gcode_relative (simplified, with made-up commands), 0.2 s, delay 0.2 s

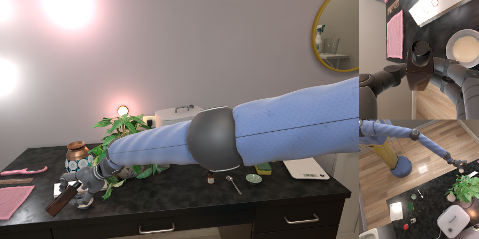R 1242 -113 102, 75 30 -59, -49 -35 -80, 35, tips 0 -29 176, 15 28 178, -15 29 178. Camera 437 280 670, 53 -78 -33, -84 -55 -4

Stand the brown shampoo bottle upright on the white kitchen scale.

G91 G1 X0.4 Y-0.8 Z0.4 A-0.7 B0.3 C0.1 S20.5
